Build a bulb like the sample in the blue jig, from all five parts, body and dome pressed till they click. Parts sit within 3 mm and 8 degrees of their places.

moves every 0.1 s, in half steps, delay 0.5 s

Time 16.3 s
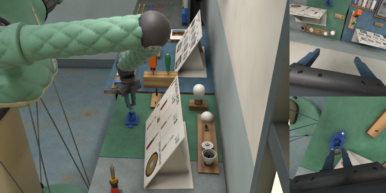C534 R471737583506600494577500564023e495602492 L562603623500600500510500599110e463566701

R497520499
R497524499
R498524496
R496522497500502500500
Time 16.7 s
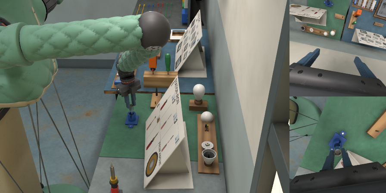C534 R471738583506600494577500564023e495603493 L562603623500600500510500599110e463566701

R496518497e500518513
R497510499e500514509
R497506499e500514504
Re500514500
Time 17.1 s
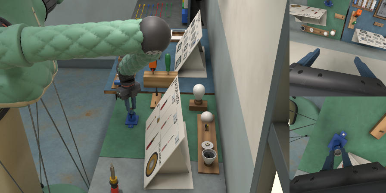C534 R471744582505600494577500563023e495608493 L562603623500600500510500599110e463566701

hold
hold
hold
R497498499500500500515
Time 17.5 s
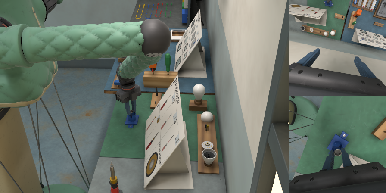C534 R471747583506600493578500563023e495610495 L562603623500600500510500599110e463566701

hold
hold
hold
hold
hold
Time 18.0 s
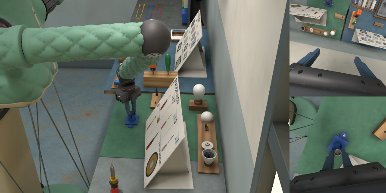C534 R471747583505600493578500563023e496610495 L562603623500600500510500599110e463566701

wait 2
R500488496500500500538
R505474493500502500500
R512454487500506500500
R518436482500510500500
R525420478502512499500e495446458
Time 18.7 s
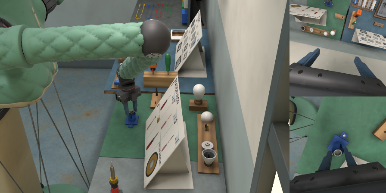C534 R471747583505600493578500563038e496610495 L562603623500600500510500599110e463566701

R529410474503514501500e491440451
R533406472501516502500e488442445
R535402471501516502500e485444443
R535404471501516502500e483448444
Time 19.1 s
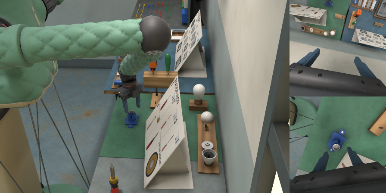C534 R475736580505600493581500558076e495603489 L562603623500600500510500599110e463566701

R537402468501516502500
R538406465503516501500
R539410462503516501500
R543414461503518501500e476464443
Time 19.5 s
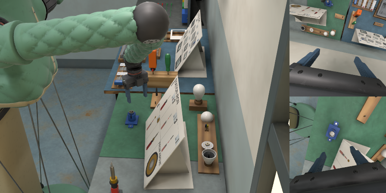C534 R481718575504600494587500550076e492588477 L562603623500600500510500599110e463566701

R548418453500518500500e474466444
R552424447500518500500e473474437
R553432440503518501500e472484436
R554442435503518501500e473490437
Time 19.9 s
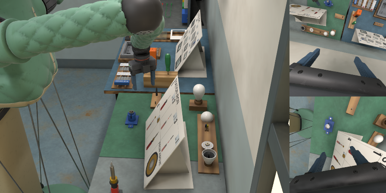C534 R490698568502600495592500539076e487576462 L562603623500600500510500599110e463566701

R559448430503518501500
R560458427503518501500
R562466422502518499500
R561476420500518500500e483510457
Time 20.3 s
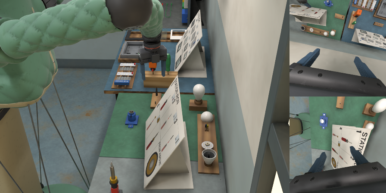C534 R502681556501600497597500526076e479567448 L562603623500600500510500599110e463566701

R562484419500518500500e486514462
R562496419502516499500e488524463
R562506419502516499500
R561518420500514500500
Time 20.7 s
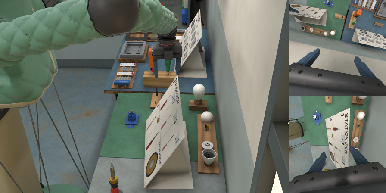C534 R516672540500600499599500512076e472566433 L562603623500600500510500599110e463567701

R557532427500514500500
R554548435501512497500
R550564444501510497500e521552503
R539576458499508498500e527552513
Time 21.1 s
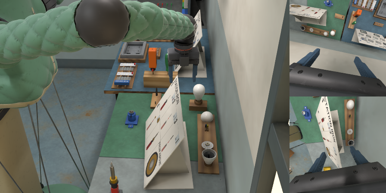C534 R530671523500600500600500499076e467568423 L562603623500600500510500599110e463567701

R529586470499506498500e531562518
R522594482e532568520
R517596489e535570525
R513602494500502500500e535572529
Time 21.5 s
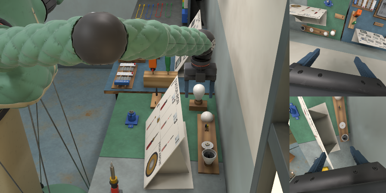C534 R543682509500600500599500490076e467576418 L562603623500600500510500599110e463567701

R512600496
R508602498
R505598497
R504582498e517588516
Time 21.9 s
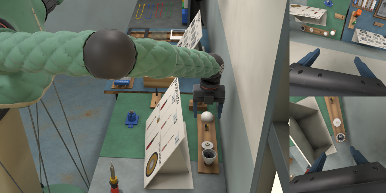C534 R549703504500600500599500487076e472588421 L562603623500600500510500599110e463566701

R501568497e513588512
R498546496e511564512
R499526498e511538517
R497510499
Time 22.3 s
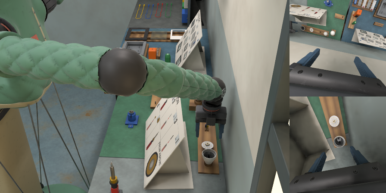C534 R552726504499600500599501486076e477602425 L563603623500600500510500599110e463567701

hold
hold
R499498498
hold
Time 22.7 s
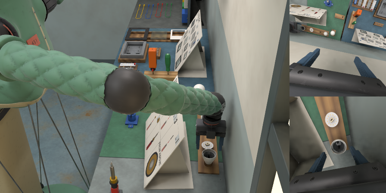C534 R552737504500600500599500486076e478613425 L562603623500600500510500599110e463566701

R499502498
R499506498
R500516500
R502522499
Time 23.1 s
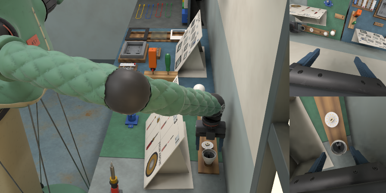C534 R552738504500600500599500486076e478613425 L562603623500600500510500599110e463566701

R500526500
R499526498
R499518498
R498508496
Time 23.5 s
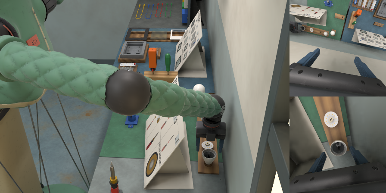C534 R553740504500600500599500486076e479615426 L562603623500600500510500599110e463566701

R496502497
hold
R497498499500500500460
R497498499500500500460
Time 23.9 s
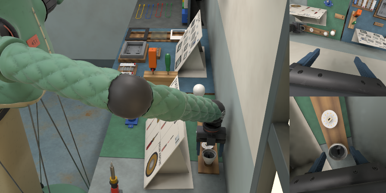C534 R553746504500600500599500486076e479619428 L563603623500600500510500599110e463567701

R497498499500500500460
R497496499500500500460
R497496499500500500460
R497496499500500500490
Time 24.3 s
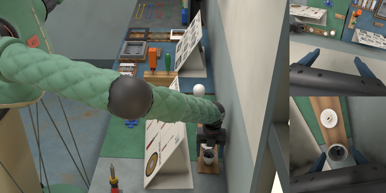C534 R553746504500600500599500486076e479619428 L562603623500600500510500599110e463566701

R497498499500500500490
R497498499499500498490
hold
hold
hold
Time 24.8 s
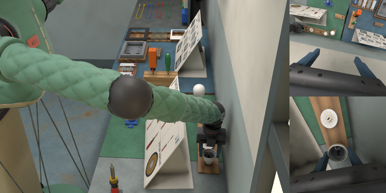C534 R553746504500600500599500486057e479619428 L562603623500600500510500599110e463566701

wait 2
R497486499
R496472500
R495452503
R492432506
R487414509e499462498 Le515504486
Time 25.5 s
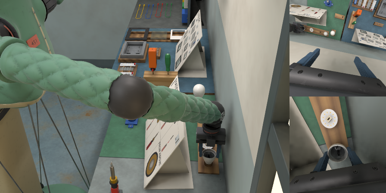C534 R553747504500600499599500486057e479619428 L562603623500600500510500599110e463566701

R484400513e496452497
R484396517e495452498
R484394517501500502500e496454500
R482390518e492450497
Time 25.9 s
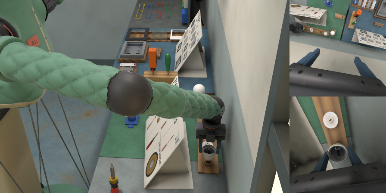C534 R552737505500600499599499486057e478613426 L563603623500600500510500599110e463566701

R479394517e494454501
R477394521e492454502
R474396524e495458507
R469400527e496460509
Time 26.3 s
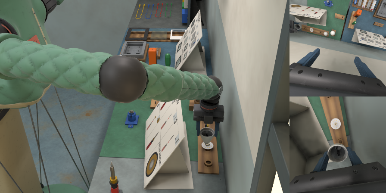C534 R549712509500600500599500486057e476599423 L562603623500600500510500599110e463567701

R463402532e497460513
R453416539e498464514
R445428546e500468518
R435442553e505472522
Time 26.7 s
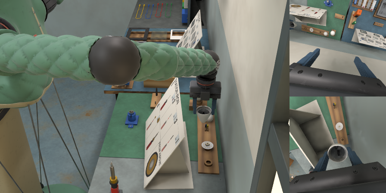C534 R544693513500600500599500486057e472586421 L562603623500600500510500599110e463566701

R428462557e509478527
R423484561e516488532
R421502565e522498538
R422520564e527504545
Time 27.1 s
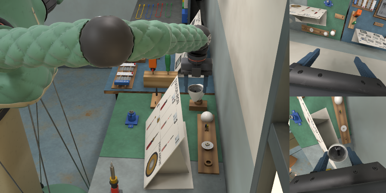C534 R535674522500600500599500486057e469575422 L562603623500600500510500599110e463567701

R424534563
R426546562
R431554559
R435558557
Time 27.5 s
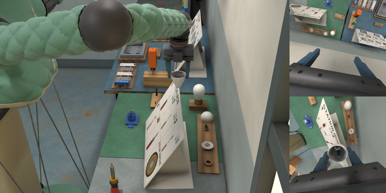C534 R519670536500600500599500486057e470569428 L562603623500600500510500599110e463566701

R438564554e539536563
R438570554
R440572555
R444572553
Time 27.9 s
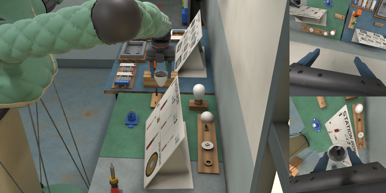C534 R503680550500600499599500486057e477571438 L562603623500600500510500599110e463566701

R444576553
R446576552e532558573
R447574551e528558578
R451576545e524564571
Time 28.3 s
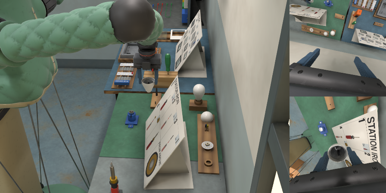C534 R490695563500600500599500486057e485578453 L562603623500600500510500599110e463566701

R455578540
R466570531
R476560519
R485542510
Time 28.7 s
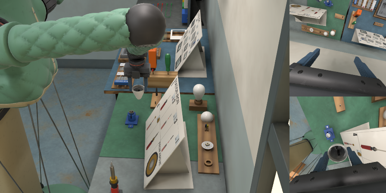C534 R478715576500600500599500486057e491589469 L562603623500600500510500599110e463566701

R492526502
R496510500
hold
R497498499
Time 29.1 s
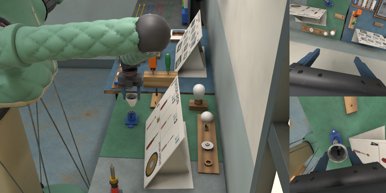C534 R472729582500600500599500486057e495602480 L562603623500600500510500599110e463566701

hold
hold
hold
hold
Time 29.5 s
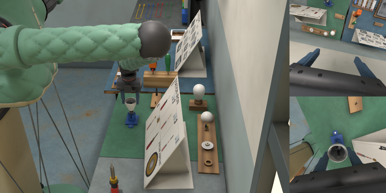C534 R471733583500600500599500486057e495606482 L562603623500600500510500599110e463566701

R499500498500498500500
R497504499
R496508497e501510506
R496512497
R497514499502498499500
R497514499
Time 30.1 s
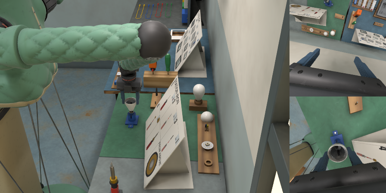C534 R471733583500600500599500487057e495606482 L562603623500600500510500599110e463566701

R498514496
R498512496
R498518496
R499520498
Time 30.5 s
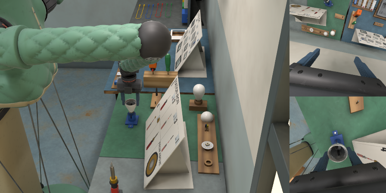C534 R471735583500600500599500487057e495607483 L562603623500600500510500599110e463566701

R499520498
hold
hold
R497514495
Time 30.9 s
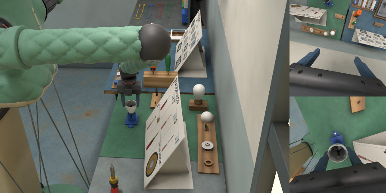C534 R471737583500600501599500488057e495609483 L562603623500600500510500599110e463566701

R497510495
R497502495
R498494496
R496486497
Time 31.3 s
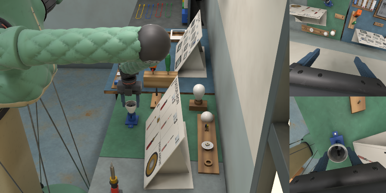C534 R471737583500600501599500488057e495609483 L562603623500600500510500599110e463566701

R496478497
R496480497499500498500
R496486497
hold
